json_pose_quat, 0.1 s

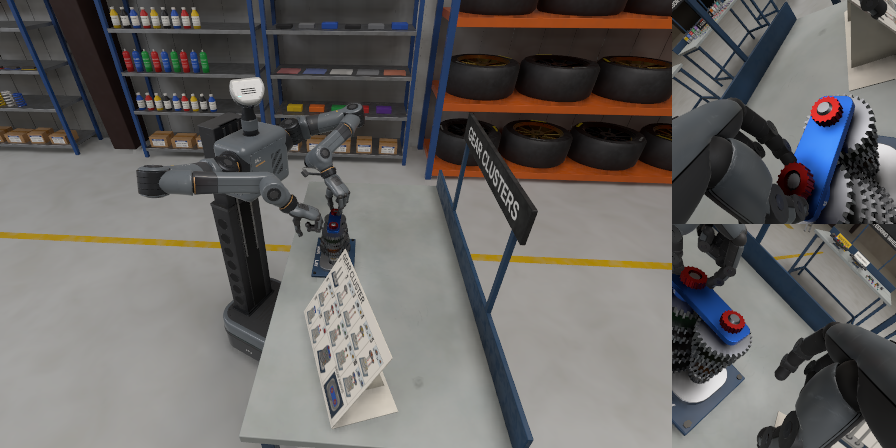R 471 -220 1110, 2 3 -100, 77 64 4, 31, tips 17 14 123, 26 79 125, 6 43 74, -13 40 66. L 456 -5 1074, 0 -1 -100, -97 24 -1, 18, tips 17 -20 124, 25 -64 125, 6 -45 63, -14 -43 57. Base. Camera 1070 -1066 1881, -41 70 -58, 86 50 0
{"right": {"position": [0.471, -0.220, 1.110], "rotation": [0.002, 0.425, 0.905, 0.019], "gripper": 0.031, "thumb": [0.017, 0.014, 0.123], "index": [0.026, 0.079, 0.125], "middle": [0.006, 0.043, 0.074], "ring": [-0.013, 0.040, 0.066]}, "left": {"position": [0.456, -0.005, 1.074], "rotation": [0.002, 0.615, -0.788, 0.006], "gripper": 0.018, "thumb": [0.017, -0.020, 0.124], "index": [0.025, -0.064, 0.125], "middle": [0.006, -0.045, 0.063], "ring": [-0.014, -0.043, 0.057]}, "base": [0.000, 0.000, 0.000]}

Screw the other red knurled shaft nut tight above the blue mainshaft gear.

{"right": {"position": [0.472, -0.221, 1.110], "gripper": 0.030}, "left": {"position": [0.457, -0.008, 1.073], "rotation": [0.005, 0.550, -0.835, 0.008], "gripper": 0.003, "thumb": [0.021, -0.042, 0.119], "index": [0.023, -0.045, 0.118], "ring": [-0.013, -0.043, 0.057]}}
